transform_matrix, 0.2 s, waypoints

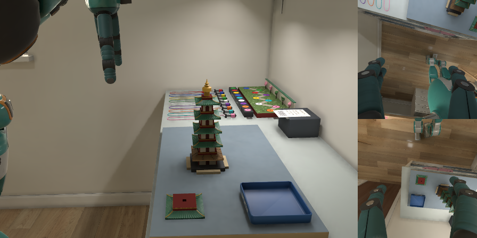R 421 -126 368, 1 0 -100, 0 100 0, 126, tips 0 -75 146, 12 74 147, -12 74 147. L 394 317 396, 0 0 -100, 0 -100 0, 126, tips 0 75 145, 12 -74 147, -12 -74 147. Base. Camera 444 -670 464, 16 92 -36, 98 -19 -3
right matrix: -1.000 0.000 0.006 0.421 0.000 1.000 0.003 -0.126 -0.006 0.003 -1.000 0.368; gripper: 0.126; thumb: 0.000 -0.075 0.146; index: 0.012 0.074 0.147; middle: -0.012 0.074 0.147
left matrix: 1.000 0.001 -0.002 0.394 0.001 -1.000 -0.002 0.317 -0.002 0.002 -1.000 0.396; gripper: 0.126; thumb: 0.000 0.075 0.145; index: 0.012 -0.074 0.147; middle: -0.012 -0.074 0.147
base: 0.000 0.000 0.000

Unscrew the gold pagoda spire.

right matrix: -1.000 0.000 0.006 0.421 0.000 1.000 0.002 -0.125 -0.006 0.002 -1.000 0.368
left matrix: 1.000 0.001 -0.002 0.395 0.001 -1.000 -0.003 0.318 -0.002 0.003 -1.000 0.396
base: 0.018 0.033 -0.027
